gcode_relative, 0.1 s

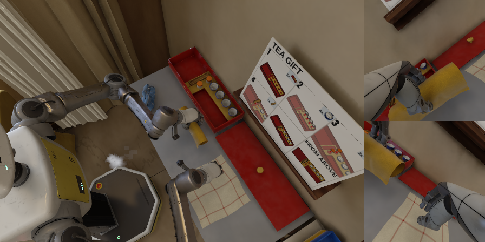R 595 -206 107, 0 0 -100, 100 1 0, 20, tips 16 33 134, 25 69 136, 6 69 135, -12 69 131. L 644 22 142, 8 0 -100, -100 4 -8, 40, tips 13 -17 135, 24 -73 136, 6 -74 136, -11 -72 132. Base. Camera 448 -347 1169, 14 37 -92, 88 -48 -6

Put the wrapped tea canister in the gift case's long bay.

T1 G91 G1 X0.0 Y0.0 Z0.0 A0.0 B0.0 C0.0 S20.1
T2 G91 G1 X12.0 Y6.2 Z1.9 A-0.2 B-0.4 C0.4 S25.4
